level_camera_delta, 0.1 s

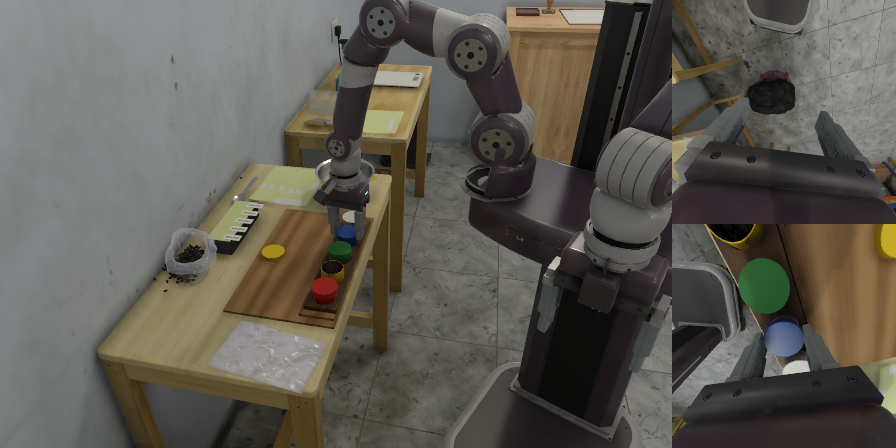R -3 702 1031, 1 100 0, -91 1 42, 52. L 281 475 457, 0 100 0, 77 0 -63, 94. Base. Camera 755, -2 55 83, 100 4 0

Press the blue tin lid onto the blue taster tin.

R501502500500500501490 L500500500 B500500500
